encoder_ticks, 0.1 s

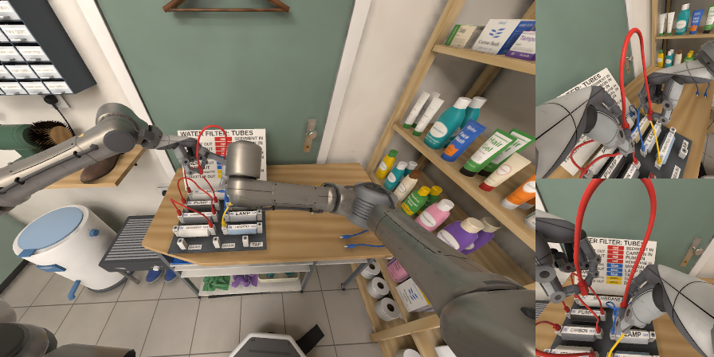R joints 64 15 -64 114 26 -93 115, 562 178 1119, 2 50 -87, 99 -14 -5, 0, tips 18 39 122, 20 63 123, 7 48 68, -11 46 60. L joints 38 75 -27 125 88 -62 35, 566 255 1155, -19 -33 -92, -89 45 2, 0, tips 18 -39 122, 19 -63 123, 7 -48 68, -11 -47 60. Torso joints 832. Base. Head 3 43. Camera 139 8 1535, 72 4 -69, 6 -100 0
2771,2216,1319,3347,2348,986,3351,0,18,39,122,20,63,123,7,48,68,-11,46,60,2482,2896,1740,3470,3052,1348,2443,0,18,-39,122,19,-63,123,7,-48,68,-11,-47,60,832,0,0,2048,2088,2540

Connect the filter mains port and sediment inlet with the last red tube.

2848,2150,1249,3316,2368,973,3432,0,22,66,109,24,37,107,7,48,68,-11,46,60,2369,2991,1834,3448,3210,1387,2278,0,19,-66,108,24,-39,109,7,-48,68,-11,-46,60,832,0,0,2048,2087,2540
